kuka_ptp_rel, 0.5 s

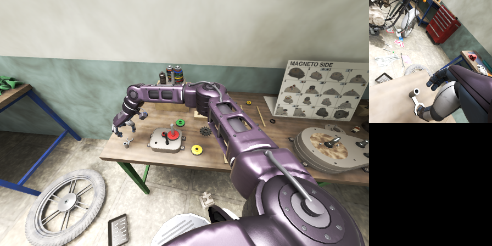R joints 81 24 -91 73 108 -54 -42, 550 16 96, 0 0 -100, 13 99 0, 42, tips 12 13 104, 20 67 106, 5 67 105, -8 34 56, -18 32 50. Torso joints 660. Base. Head -29 49. Camera 120 -39 559, 58 -31 -75, -48 -88 0

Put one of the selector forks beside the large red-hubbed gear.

PTP_REL {A1 -4.09, A2 -7.61, A3 2.68, A4 -12.28, A5 3.24, A6 -6.16, A7 -16.12}
GRIP(30.3)
SET_thumb({thumb_x 0.0, thumb_y 1.9, thumb_z 0.1})
SET_index({index_x 0.0, index_y -1.3, index_z 0.1})
SET_middle({middle_x 0.0, middle_y -1.7, middle_z -0.1})
SET_ring({ring_x -1.0, ring_y 0.0, ring_z -0.1})
